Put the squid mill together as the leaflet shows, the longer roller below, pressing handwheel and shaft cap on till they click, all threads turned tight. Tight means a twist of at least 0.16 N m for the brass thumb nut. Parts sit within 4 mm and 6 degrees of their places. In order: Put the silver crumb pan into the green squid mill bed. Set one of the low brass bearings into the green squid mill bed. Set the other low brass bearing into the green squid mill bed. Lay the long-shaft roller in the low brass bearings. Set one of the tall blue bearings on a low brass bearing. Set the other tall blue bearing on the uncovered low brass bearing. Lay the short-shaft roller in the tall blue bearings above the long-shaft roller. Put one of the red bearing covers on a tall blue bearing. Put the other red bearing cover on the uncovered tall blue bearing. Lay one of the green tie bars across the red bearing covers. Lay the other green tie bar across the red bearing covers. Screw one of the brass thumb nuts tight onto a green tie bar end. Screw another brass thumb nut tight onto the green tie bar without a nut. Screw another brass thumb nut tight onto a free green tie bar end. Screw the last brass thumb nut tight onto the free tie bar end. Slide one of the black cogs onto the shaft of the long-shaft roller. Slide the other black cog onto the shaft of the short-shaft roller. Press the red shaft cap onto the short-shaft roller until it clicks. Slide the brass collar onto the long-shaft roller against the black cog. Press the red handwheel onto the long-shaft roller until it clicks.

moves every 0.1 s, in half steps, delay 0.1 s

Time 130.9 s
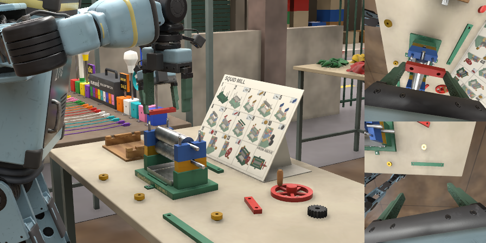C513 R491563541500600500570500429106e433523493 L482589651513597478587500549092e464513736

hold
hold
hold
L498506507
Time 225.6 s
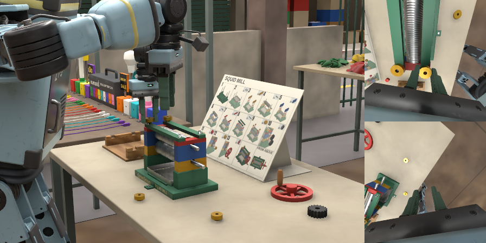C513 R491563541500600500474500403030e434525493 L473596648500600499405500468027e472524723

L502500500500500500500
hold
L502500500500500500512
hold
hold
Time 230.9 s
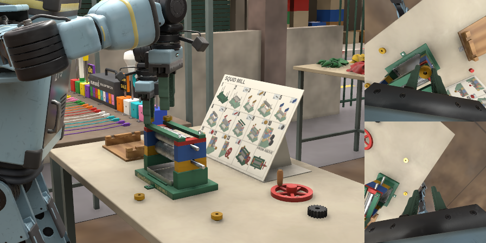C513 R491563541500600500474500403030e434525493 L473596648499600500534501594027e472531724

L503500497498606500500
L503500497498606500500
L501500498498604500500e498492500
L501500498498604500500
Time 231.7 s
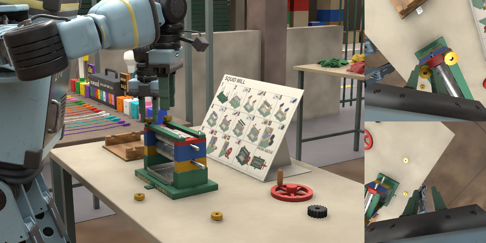C513 R491563541500600500474500403030e434525493 L473596648500600500594500465027e472528724

L501500498499604502500
L501500498499604502500e500492500
L501500498498606500500
L502500500500606500500
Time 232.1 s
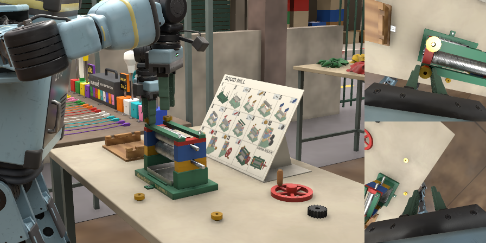C513 R491563541500600500474500403030e434525493 L473596648500600499542499409027e472527724

L502500500500604500500
L502500500500604500500e500492498
L502500500500606500500
L502500500500606500500
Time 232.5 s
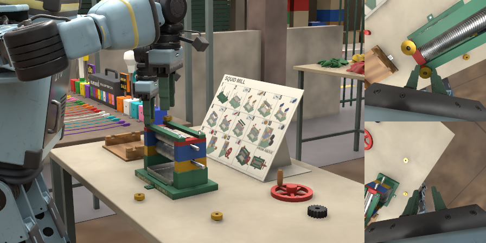C513 R491563541500600500474500403030e434525493 L473596648500600499466499406027e472526724

L502500500500604500500e502492500
L502500500500602500500
L502500500500570500500
L502500500500528500500
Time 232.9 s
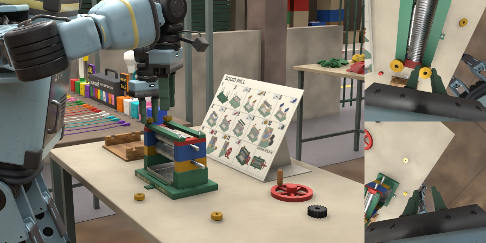C513 R491563541500600500474500403030e434525493 L473596648500600499410500457027e472524723

hold
hold
L502500500500500500512
hold
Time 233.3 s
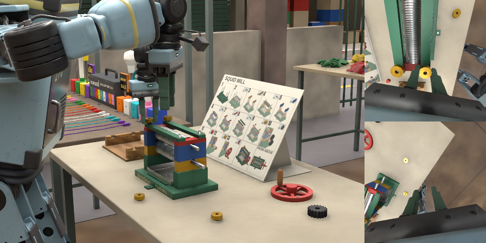C513 R491563541500600500474500403030e434525493 L473596648500600499405500469027e472524723

hold
hold
L500500500500482500500
L500500500500442500500
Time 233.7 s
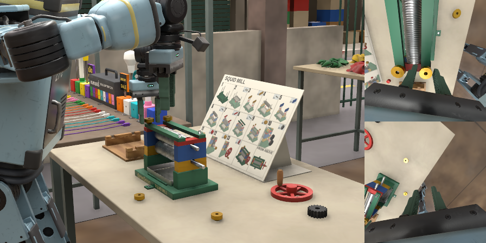C513 R491563541500600500474500403030e434525493 L473596648500600499405500469039e472524723

L500500500500410500500e500500500
L500502500500398500500
L500500500500396500500
L498500500500394500500
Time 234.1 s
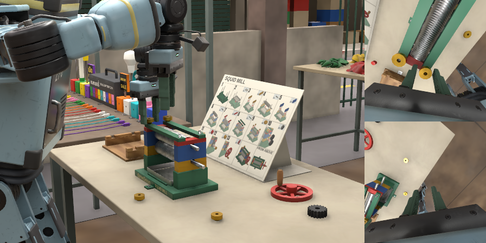C513 R491563541500600500474500403030e434525493 L473596648500600499437499423039e472525723

L500500500500394500500e500502500
L500500500500396500500
L500500500500396500500
L500500500500396500500
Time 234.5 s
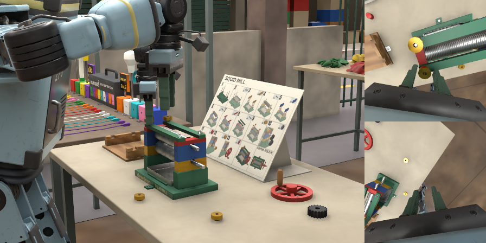C513 R491563541500600500474500403030e434525493 L473596648500600499510499401039e472526724

L500500500500396500500e500502500
L500500500500396502500
L500500500500396502500
L500500500500394500500
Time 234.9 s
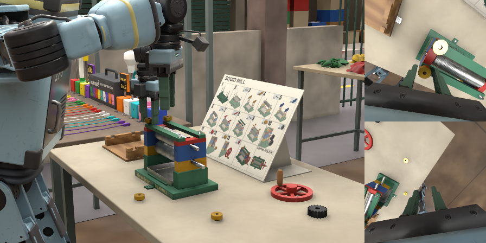C513 R491563541500600500474500403030e434525493 L473596648500600499577500437039e472527724

L500500502500394500500e500502500
L500500500500396500500
L500500500500396500500
L500500500500396500500
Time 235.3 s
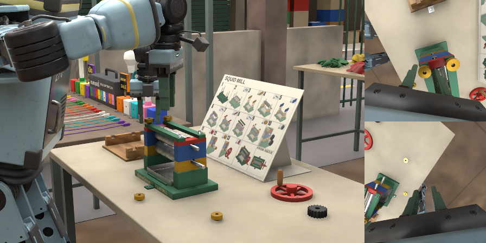C513 R491563541500600500474500403030e434526493 L473596648500600499599500510039e472529724

L500500500500396502500e500506500
L498502500500394502500
L500500500500394500500
L500500500502396500500
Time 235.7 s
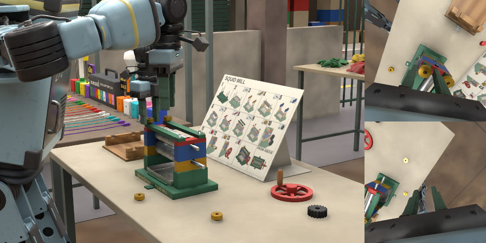C513 R491563541500600500474500403030e434526493 L473596648500600499563501578039e472531725

L500500500500396500500e500502498
L500500498500396500500
L500500500500396500500
L500500500500396500500
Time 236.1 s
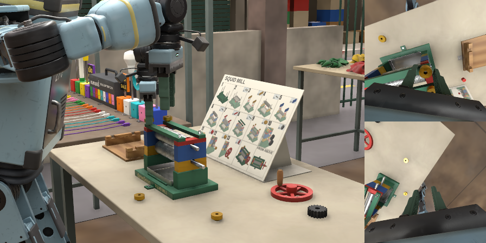C513 R491563541500600500474500403030e434525493 L473596648500600499490501599039e472532725

L500500500500394500500
L500500500500394500500e498504500
L500502500500412500500
L500500500500452500500
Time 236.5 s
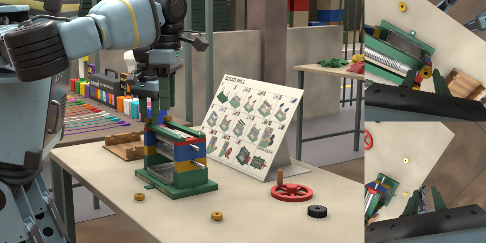C513 R491563541500600500474500403030e434525493 L473596648500600499422500563039e472534725

hold
hold
L500500500500500500461
hold
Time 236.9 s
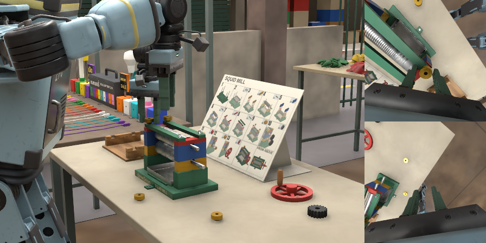C513 R491563541500600500474500403030e434525493 L473596648500600499411500545039e472535725

hold
hold
L502500500500518500500
L502500500500558500500
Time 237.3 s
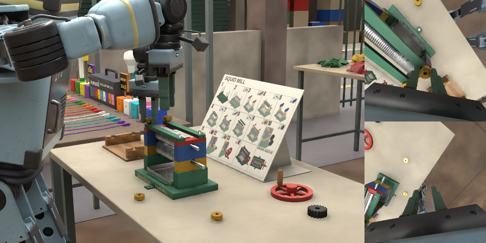C513 R491563541500600500474500403030e434525493 L473596648499600499411500545027e472535725

L502500500500590500500
L502500500500604500500e502486500
L502500500498606500500
L502500500498606500500
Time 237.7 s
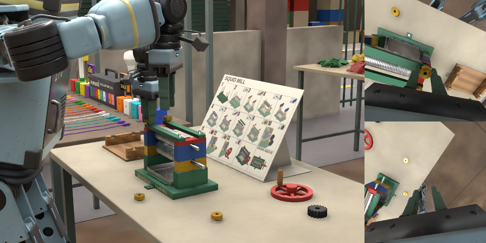C513 R491563541500600500474500403030e434525493 L473596648499600499449500586027e472533725

L504500499500606500500e501490498
L504500499498606500500
L504500499498606500500
L504500499498606499500e502488500
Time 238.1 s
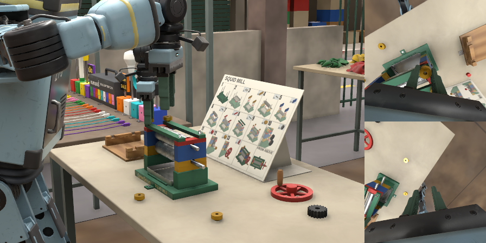C513 R491563541500600500474500403030e434525493 L473596648499600500525501597027e472532724

L504500499498606499500
L503500497498606500500
L503500497498606500500
L503500497498606500500e498490500
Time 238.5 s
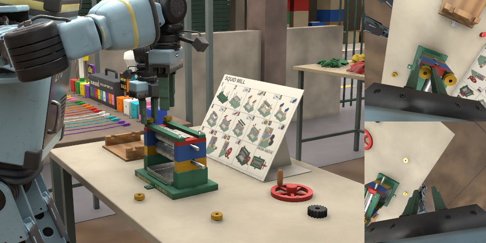C513 R491563541500600500474500403030e434526493 L473596648500600500586500551027e472530724

L501500498498606500500
L501500498498606500500
L501500498498606500500
L501500498498606500500e502490500
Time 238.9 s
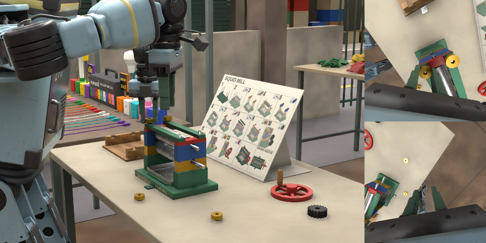C513 R491563541500600500474500403030e434525493 L473597648500600500597500475027e472528724

L501500498498606500500
L501500498498606500500
L501500498498606500500
L501500498500606502500e500490498
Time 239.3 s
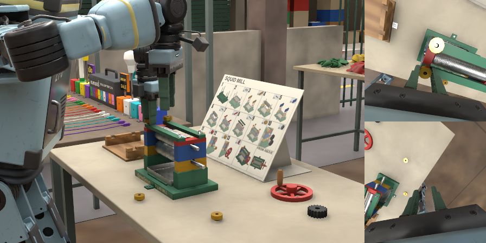C513 R491563541500600500474500403030e434526493 L473597648500600499551499414027e472527724

L501500498500606502500
L502500500498606500500
L502500500500606500500
L502500500500606500500e501490498
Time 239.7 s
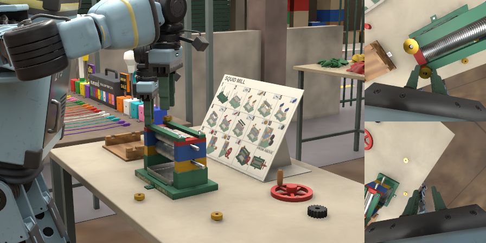C513 R491563541500600500474500403030e434525493 L473597648500600499475499403027e472526724

L502500500500604500500
L502500500500604500500
L502500500500588500500
L502500500500550500500
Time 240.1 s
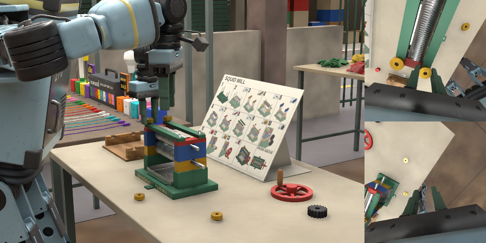C513 R491563541500600500474500403030e434525493 L473597648500600499414500449027e472525723

hold
hold
L502500500500498500512
hold
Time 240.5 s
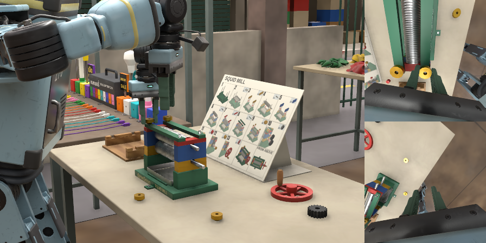C513 R491563541500600500474500403030e434525493 L473597648500600499405500470027e472525723

hold
hold
L500500500500498500500
L500500500500466500500e500496500
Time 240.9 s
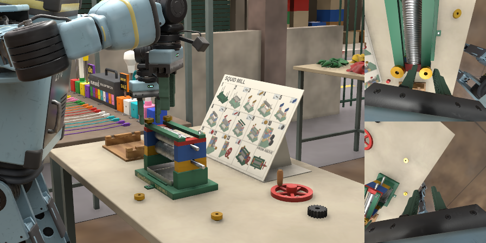C513 R491563541500600500474500403030e434525493 L473597648500600499405500469039e472525723

L500500500500424500500
L500500500500400500500
L500500500500396500500e500504502
L500500500500396500500
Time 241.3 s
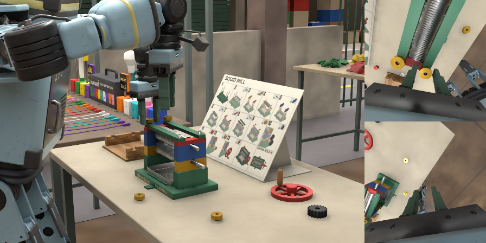C513 R491563541500600500474500403030e434525493 L473597648500600499429499429039e472525723

L500500500500396500500
L500500500500394500500e500504500
L500500500500394500500
L500500500500396500500
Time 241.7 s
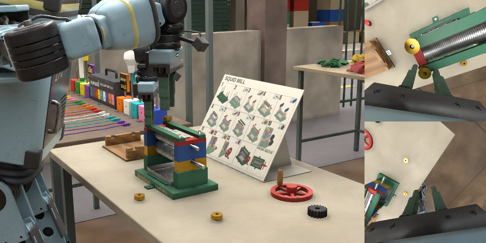C513 R491563541500600500474500403030e434525493 L473597648500600499500499400039e472526724

L500500500500396500500e500504500
L500500500500396500500
L498500500500396502500
L498500500500394502500
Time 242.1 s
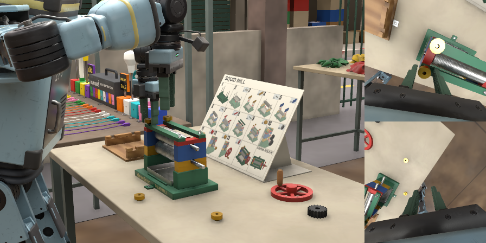C513 R491563541500600500474500403030e434525493 L473597648500600499571499429039e472527724

L500500500500394500500e500502500
L502500500500396500500
L500500500500396500500
L500502500500396500500
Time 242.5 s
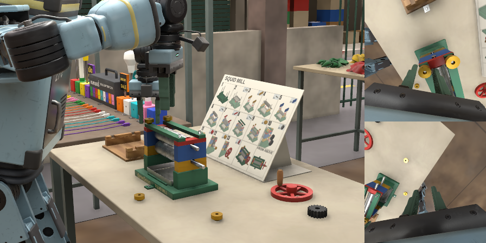C513 R491563541500600500474500403030e434525493 L473597648500600499600500500039e472529724

L500500500500396500500e500504500
L500500500500396502500
L500500500500394502500
L500500500500394500500
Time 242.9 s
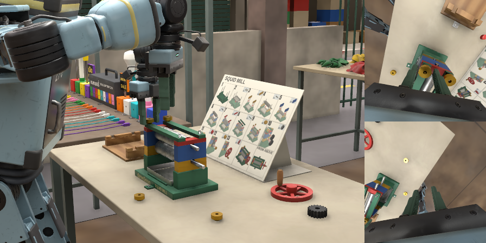C513 R491563541500600500474500403030e434525493 L473597648500600499571501570039e472530724

L500500500502396500500e498504500
L500500500500396500500
L500500500500396500500
L498502500500396500500e500508502
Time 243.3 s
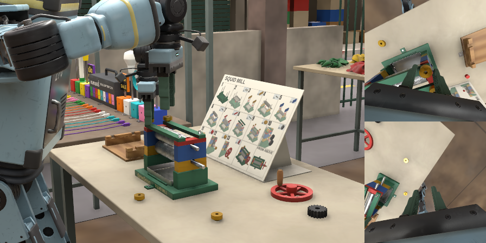C513 R491562541500600500474500403030e434525493 L473596648500600499500501600039e472532725

L500500500500396500500
L500500500500396500500
L500500500500398500500
L500500500500430500500
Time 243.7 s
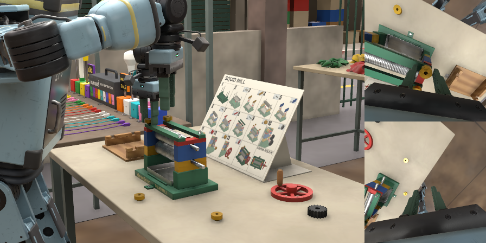C513 R491563541500600500474500403030e434525493 L473597648500600499429501571039e472534725

L500500500500472500500e500496500
L500500500500494500500
L500500500500500500461
hold
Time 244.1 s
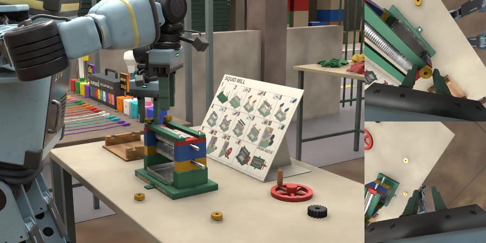C513 R491563541500600500474500403030e434525493 L473597648500600499411500545039e471535725

L500500500
hold
L502500500500504500500
L502500500500538500500
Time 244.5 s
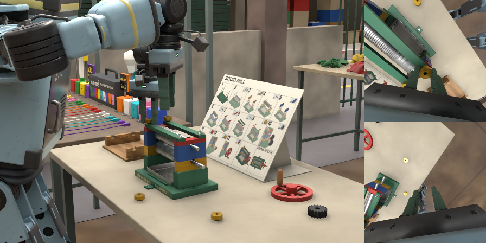C513 R491563541500600500474500403030e434525493 L473597648500600499411500545027e471535725

L502500500500578500500
L502500500500568500500
L502500500500530500500
hold
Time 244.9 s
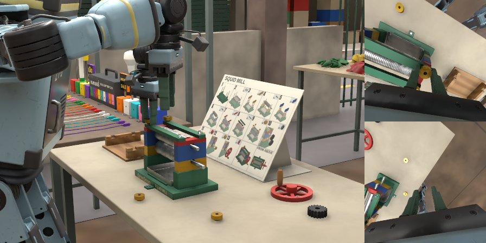C513 R491563541500600500474500403030e434525493 L473597648499600499435500576027e472534725

hold
L502500500500546500500e502490500
L502500500500594500500
L502500500500610500500
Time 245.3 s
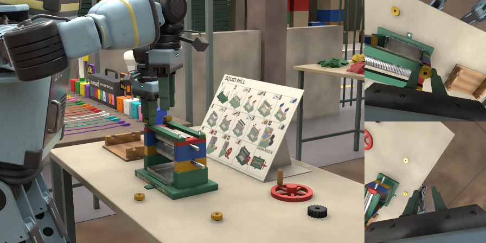C513 R491563541500600500474500403030e434525493 L473597648499600499447500585027e472534725

L502500500498612500500e502488500
L502500500498612500500
L502500500500612500500
L502500500498612500500
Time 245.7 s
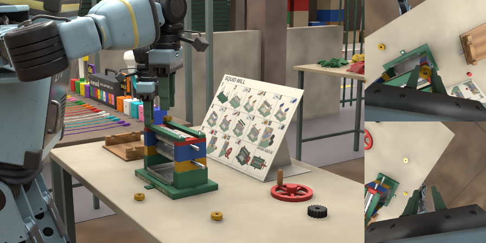C513 R491563541500600500474500403030e434526493 L473597648499600500527501596027e472531724

L502500500498612500500e500488500
L502500500498612500500
L502500500498612500500
L502500500498612500500e500492498
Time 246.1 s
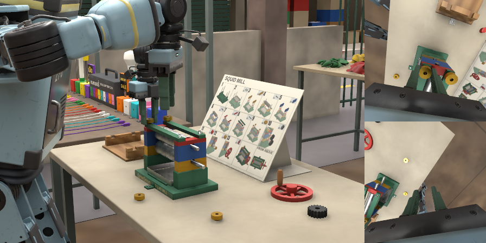C513 R491563541500600500474500403030e434526493 L473597648500600500589500545027e472530724

L501500498498612500500
L501500498498610500500
L502500500498612500500e500492500
L502500500498612500500
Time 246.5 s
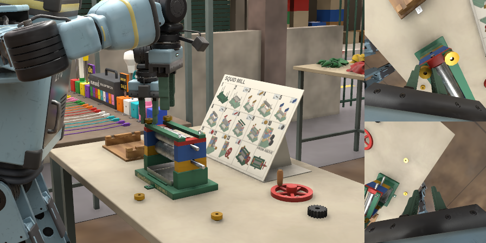C513 R491563541500600500474500403030e434525493 L473597648500600500593500464027e472528724

L502500500500612500500
L502500500500612500500e500492498
L502500500498610500500
L502500500500610500500
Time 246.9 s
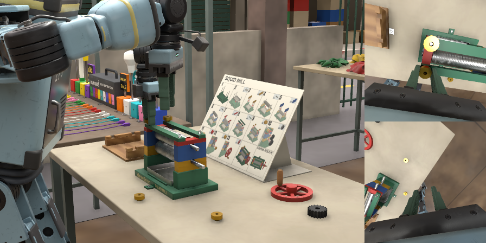C513 R491563541500600500474500403030e434525493 L473597648500600499535499406027e472527724

L502500500500606500500e501492498
L502500500500582500500
L502500500500556500500
L502500500500544500500
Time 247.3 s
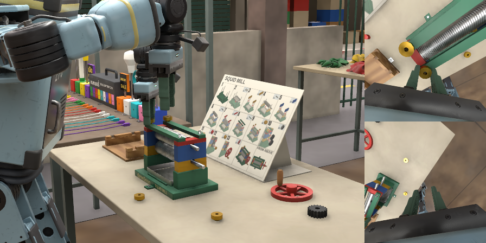C513 R491563541500600500474500403030e434526493 L473597648500600499464499407027e473525724

L502500500500540500500
L502500500500530500500
L502500500500520500500
L502500500500516500500
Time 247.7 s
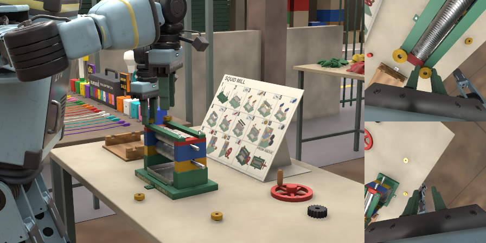C513 R491563541500600500474500403030e434525493 L473597648500600499440499420027e472525724

L500500500500498500500
hold
hold
hold
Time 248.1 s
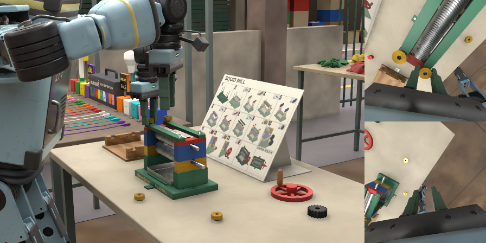C513 R491563541500600500474500403030e434525493 L473597648500600499438499422027e473525724

hold
L500500500500498500511
hold
hold
hold
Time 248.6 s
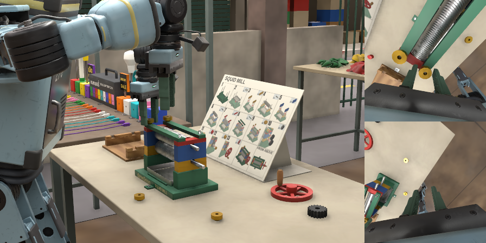C513 R491563541500600500474500403030e434525493 L473597648500600499439499421038e472526724

R499502502500498500520 L500496500
R496510509500494500500 L500482500
R492522518500486500500 L501464504500498500500
R485538532500476500500 L504440517500488500500
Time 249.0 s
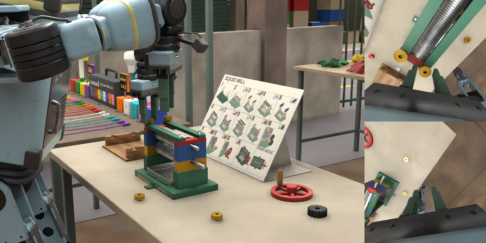C513 R490564543500600500477500403030e434526493 L473594648500600499439499421038e472525724

R480550546500468500500 L509424537500476500500
R478556551500464500500 L513428563500468500500e465458560
R478558553502462500500 L519444584500466502500e453466576
R478558553502460500500 L522456596500466502500
